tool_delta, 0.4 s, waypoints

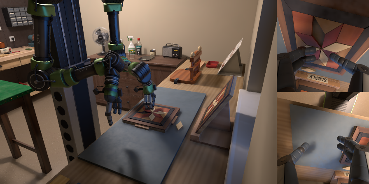R -128 437 757, -1 100 0, 21 0 98, 75, tips 0 -46 145, 12 46 147, -12 46 147. L 51 521 976, 12 98 -17, 36 12 93, 31, tips 0 24 129, 12 -24 131, -12 -23 131. Base. Camera 581, -2 39 92, 100 5 0

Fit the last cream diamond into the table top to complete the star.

R499500501500500500499t500500500i500500500m500500500 L425470509520482420501t500500500i500500500m500501500 B500500500
